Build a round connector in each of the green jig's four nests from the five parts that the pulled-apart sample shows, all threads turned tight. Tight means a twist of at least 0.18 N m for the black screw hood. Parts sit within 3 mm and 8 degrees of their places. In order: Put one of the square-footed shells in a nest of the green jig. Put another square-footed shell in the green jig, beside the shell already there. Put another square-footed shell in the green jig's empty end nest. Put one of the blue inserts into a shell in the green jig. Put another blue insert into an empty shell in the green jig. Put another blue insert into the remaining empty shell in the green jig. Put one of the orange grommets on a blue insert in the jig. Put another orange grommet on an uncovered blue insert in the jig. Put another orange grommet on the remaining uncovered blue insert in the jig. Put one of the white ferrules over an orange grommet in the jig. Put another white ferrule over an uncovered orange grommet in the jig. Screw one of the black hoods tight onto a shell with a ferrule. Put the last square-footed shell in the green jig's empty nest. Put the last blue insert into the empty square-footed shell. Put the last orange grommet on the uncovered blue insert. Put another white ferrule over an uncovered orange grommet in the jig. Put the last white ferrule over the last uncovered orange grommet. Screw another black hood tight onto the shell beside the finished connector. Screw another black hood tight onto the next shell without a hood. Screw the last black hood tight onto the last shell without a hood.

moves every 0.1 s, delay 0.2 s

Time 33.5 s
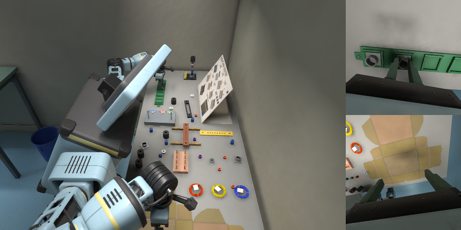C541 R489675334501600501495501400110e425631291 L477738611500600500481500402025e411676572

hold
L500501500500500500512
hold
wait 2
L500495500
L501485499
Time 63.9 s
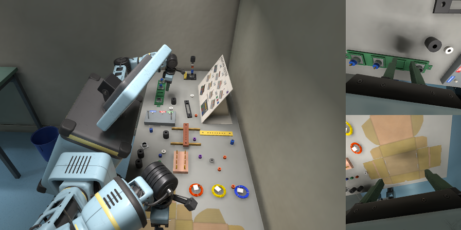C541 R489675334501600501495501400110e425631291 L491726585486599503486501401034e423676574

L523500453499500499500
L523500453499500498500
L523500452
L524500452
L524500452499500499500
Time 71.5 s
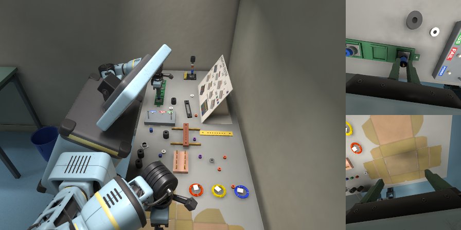C541 R489675334501600501495501400110e425631292 L476730571500600500486500401018e399683568

L500506500e499505499
L500506500e499505499
L500506500
L500506500
L500505500
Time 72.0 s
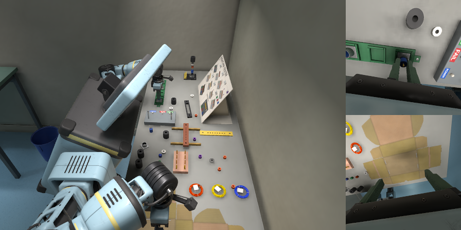C541 R489675334501600501495501400110e425631292 L476733571500600500486500401018e399684567

L500503500
hold
hold
L500501500499500500513
hold
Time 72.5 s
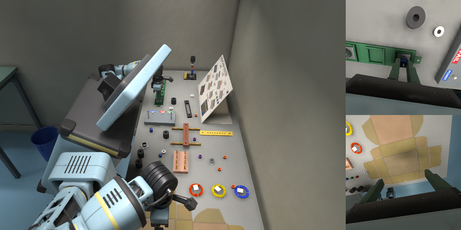C541 R489675334501600501495501400110e425631292 L476735571500600500486500401018e399684567

hold
hold
L500495500
L500487500
L503483497
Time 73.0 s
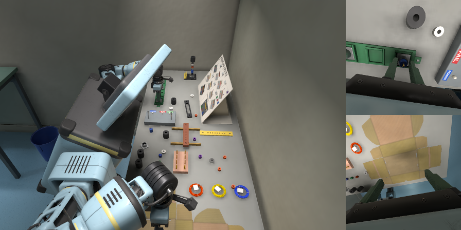C541 R489675334501600501495501400110e425631292 L475735571500600500486500401031e399684567

L508484490
L517487481
L525491471e527495510
L531495464e536494511
L533498461e542491510
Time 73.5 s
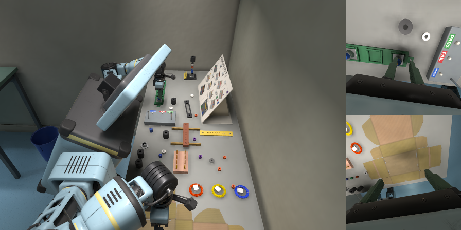C541 R489675334501600501495501400110e425631292 L481727566500600500486500401031e403682569

L534499460e544486509
L534501460e547486506
L533501460
L534499460
L533500459
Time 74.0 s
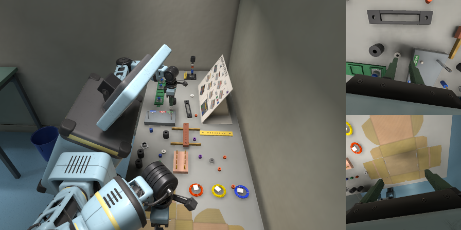C541 R489675334501600501495501400110e425631292 L499726544500600500486500401031e425676574

L533500459
L532500459
L532500458
L532500459500500500500
L531500459e547486476
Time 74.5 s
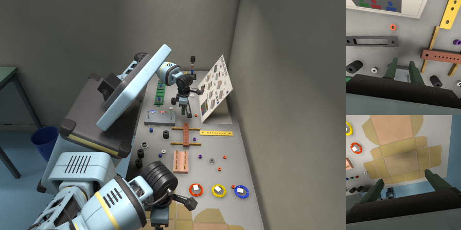C541 R489675334501600500495501400110e425631292 L517726522500600500486500401031e454667571

L531500458
L531500458
L530500457
L530500457
L530500457e535495463
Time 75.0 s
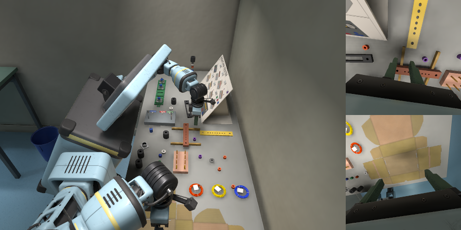C541 R489675334501600500495501400110e425631292 L534726499500600500486500401031e480661557

L529500457
L529499456
L529500456
L528501457
L528501458e521501454
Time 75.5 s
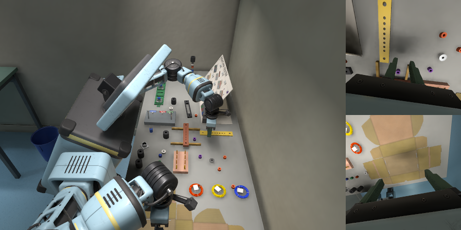C541 R489675334501600500495500400110e425631292 L552726473500600500486500401031e502660530

L526503461
L522505466
L517511472
L514516479
L510520485
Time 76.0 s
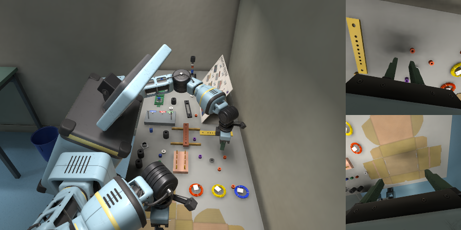C541 R489675334501600501495501400110e425631292 L563728454499600500486500401031e510662511

L505524492
L502523497
L501519500e500508498
L500513500e501503497
Le500501500
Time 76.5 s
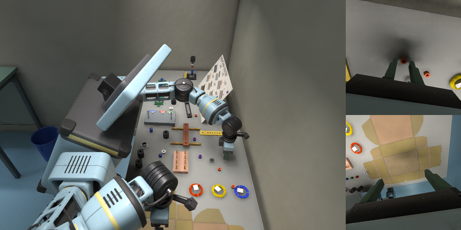C541 R489675334501600501495501400110e425631292 L567740448500600500486500401031e512670501

hold
hold
hold
hold
L500500500500500500469
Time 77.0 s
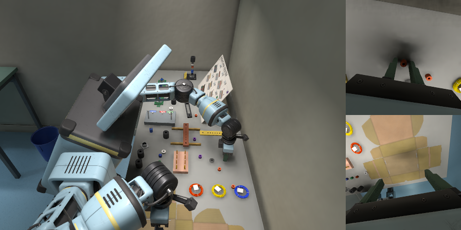C541 R489675334501600501495501400110e425631292 L567742448500600500486500401031e513671501

hold
hold
hold
L500499500
L500490500
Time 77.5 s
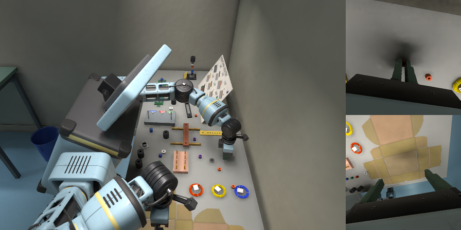C541 R489675334501600501495501400110e425631292 L567742448500600500486500401009e513671501

L500479500
L498473503
L495473509
L492476517
L489481524e493483527
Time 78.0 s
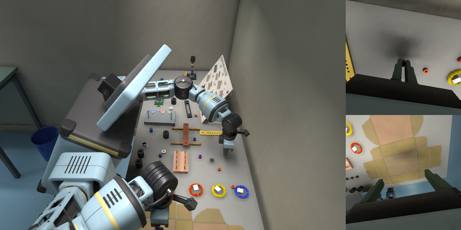C541 R489675334501600501495501400110e425631292 L566733449500600500486500401009e512667502

L485487531e490486534
L482492536
L480497542
L478499546
L476500548
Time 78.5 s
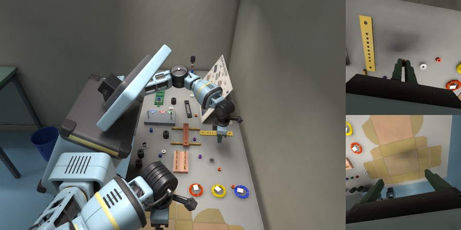C541 R489675334501600501495501400110e425631292 L559725465501600500486500401009e508660519

L476500548e473498543
L476500548e470498539
L477500548e468500538
L476501549e465504537
L477499549e463503534
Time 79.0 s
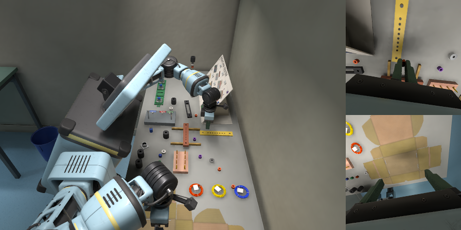C541 R489675334501600501495501400110e425631291 L545725494500600500486500401009e490660547

L476500548
L476500548
L477500549
L477500549
L477500548
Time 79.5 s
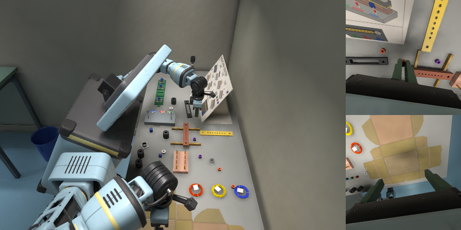C541 R489675334501600501495501400110e425631292 L533725518500600500486500401009e473663562

L477500548
L477499549
L476500549
L477500548
L477500548
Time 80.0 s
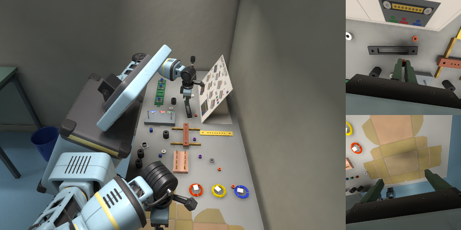C541 R489675334501600501495501400110e425631292 L520725544500600499486500401009e451668572

L477500548
L477500549
Re500499500 L477500549e474510500
L477500549
L477500548
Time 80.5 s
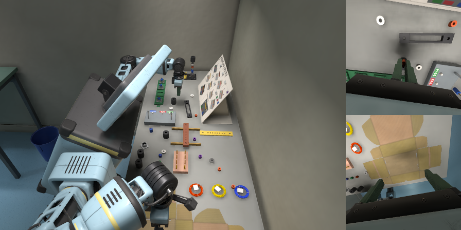C541 R489675334501600501495501400110e425631292 L506725574500600499486499401009e429674574

L476501549
L477500548501499500500
L477500548e492504499
L477500549e495504499
L477500549e499500500
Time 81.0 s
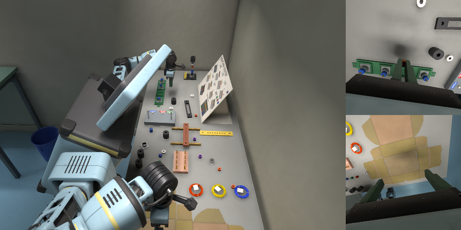C541 R489675334501600501495501400110e425631292 L495725597500600499487499401009e422676574

L478500547e502497500
L479500545e507497501
L483500539e510497501
L486502532e511497501
L491505521
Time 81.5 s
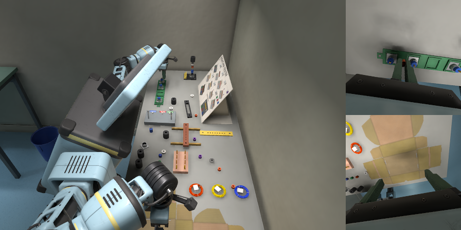C541 R489675334501600501495501400110e425631292 L481725624500600499487499401009e424676574

L495506512
L498504506
hold
hold
hold
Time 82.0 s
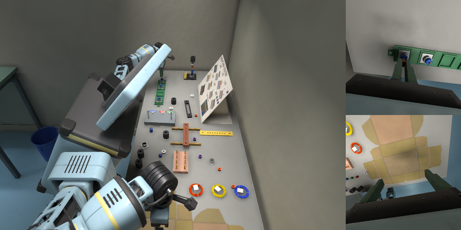C541 R489675334501600501495501400110e425631291 L478727631500600500487500401009e426675574

hold
L500504499
L500507498
L500507499
L500506500
L500507500
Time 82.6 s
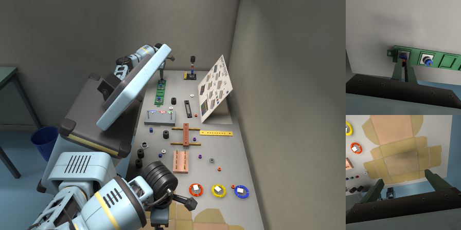C541 R489675334501600501495501400110e425631291 L478729630500600500487500401009e426675574

L500508500
L500510500
L500512500
L500510500
hold
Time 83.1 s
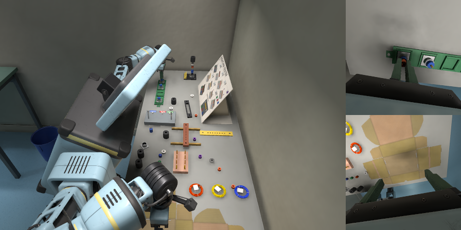C541 R489675334501600501495501400110e425631291 L478732630500600500487500401012e426676574

hold
hold
L500504501
L500502501500500501513
L500501500
L500501500
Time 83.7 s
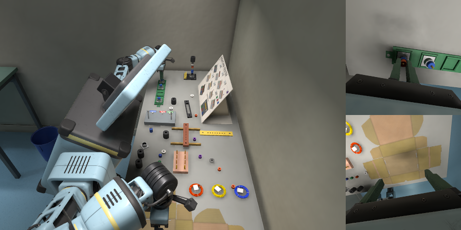C541 R489675334501600501495501400110e425631291 L478732630500600500487500401015e426676574

hold
L500498500
L501492499
L502486495500501500503
L506486483
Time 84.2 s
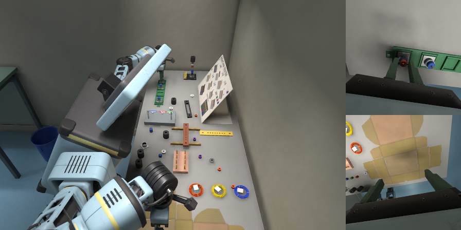C541 R489675334501600501495501400110e425631291 L478732630500600500487500401027e426675574

L512490469
L516495458e485506498
L519498452e489509498
L520500449
L520500448
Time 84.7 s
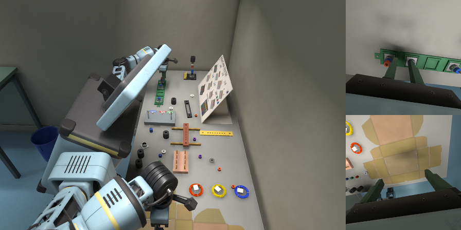C541 R489675334501600501495501400110e425631292 L484727616499600501486501401030e421677574

L520500447
L521500447499500499500
L521501448
L520501448e513500501
L520500448
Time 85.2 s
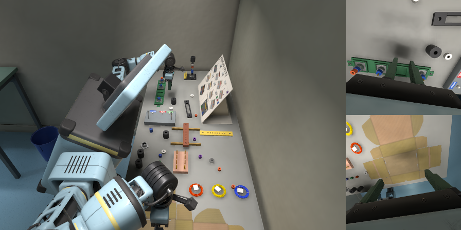C541 R489675334501600501495501400110e425631292 L495726588500600501486501401030e419677573

L521499449499500500500
L520501449
L520501448
L519500448
L519500449
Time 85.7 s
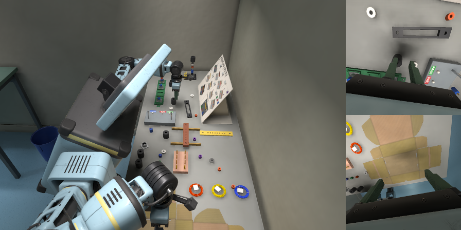C541 R489675334501600501495501400110e425630292 L506727560500600501486501401030e429674574

L520500449
L520500449
L520500449
Re500501500 L520500449e544486486
L520500449e545485482
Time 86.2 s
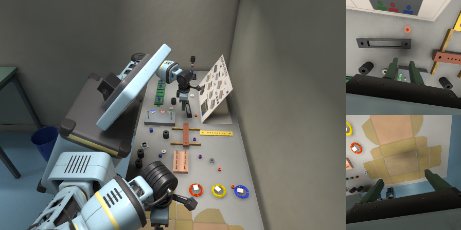C541 R489675334501600500495501400110e425630292 L518727529500600501486501401030e454668571

L520499449e546488478
L519500449e544490475
L520500450e543492472
L520500449e542494468
L520500449e539493466
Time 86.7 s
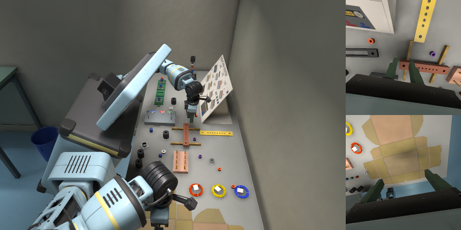C541 R489675334501600500495501400110e425630292 L528727504500600501486501401030e474662561

L520501449e538494461
L521500449e534496461
L520500449e532500458
L520499449e528499457
L520501450e526500454
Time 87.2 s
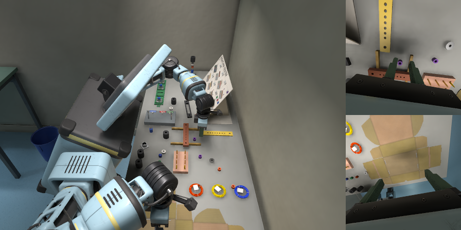C541 R489675334501600500495501400110e425631292 L539726476500600500486500401030e495659541

L520500449e522501452
L520500449e519504451
L520500450e516504449
L518504455e512506452
L515508461e508509458
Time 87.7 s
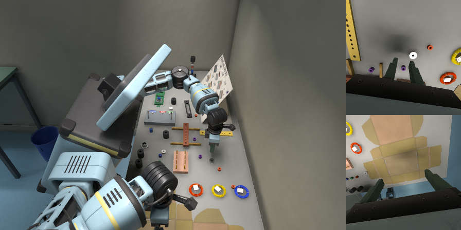C541 R489675334501600500495501400110e425631292 L550726448500600500486500401030e509659515

L513512469e505511465
L510516477e503513473
L506522486e501512483
L503526493
L502523498
